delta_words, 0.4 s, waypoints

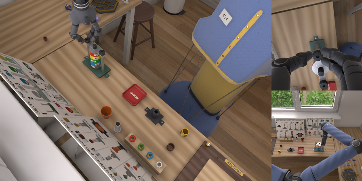R -159 710 700, 0 100 1, 85 -1 53, 21, tips 0 -22 176, 15 19 176, -15 23 178. Base. Camera 1621, 9 85 51, 99 -11 0

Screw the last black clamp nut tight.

R right 2 up 48 open 37t500477501i500525502m500521500 B500500500
